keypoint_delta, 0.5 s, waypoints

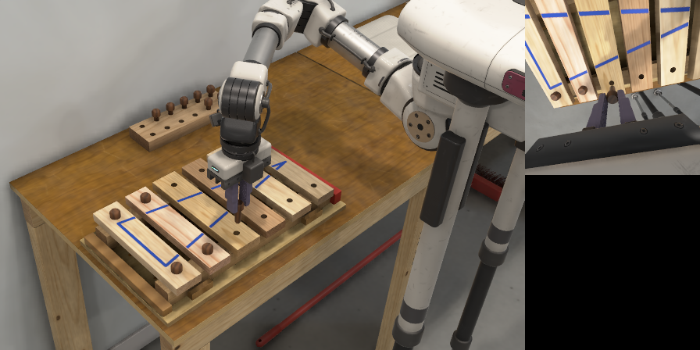R -10 847 971, 0 100 1, 72 0 69, 19. Base. Camera 994, 3 63 78, 100 -4 0

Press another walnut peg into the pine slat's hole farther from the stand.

R498516500514501512486501486 B500500500
